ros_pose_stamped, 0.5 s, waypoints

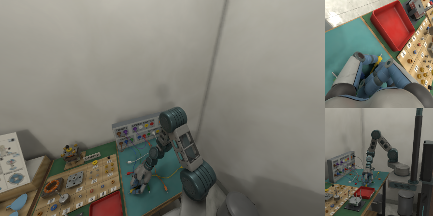R 378 156 18, -13 65 -75, 98 18 0, 7, tips 0 -16 156, -23 0 94, 0 10 157, 17 0 122. Base. Camera 22 126 762, 79 -35 -51, -41 -91 0
pose: {position: {x: 0.3784, y: 0.1562, z: 0.0181}, orientation: {x: -0.597, y: -0.719, z: -0.226, w: 0.275}}
gripper: {position: 0.0067}
thumb: {thumb_x: 0.0000, thumb_y: -0.0160, thumb_z: 0.1562}
index: {index_x: -0.0228, index_y: 0.0000, index_z: 0.0938}
middle: {middle_x: 0.0000, middle_y: 0.0097, middle_z: 0.1567}
ring: {ring_x: 0.0172, ring_y: 0.0000, ring_z: 0.1221}
base: {forward: 0.0000, left: 0.0000, turn_left: 0.000}

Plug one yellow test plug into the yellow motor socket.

pose: {position: {x: 0.3818, y: 0.1448, z: 0.0555}, orientation: {x: -0.624, y: -0.703, z: -0.225, w: 0.256}}
gripper: {position: 0.0000}
thumb: {thumb_x: 0.0000, thumb_y: -0.0073, thumb_z: 0.1516}
index: {index_x: -0.0237, index_y: 0.0000, index_z: 0.0985}
middle: {middle_x: 0.0000, middle_y: -0.0032, middle_z: 0.1491}
ring: {ring_x: 0.0242, ring_y: 0.0000, ring_z: 0.1082}
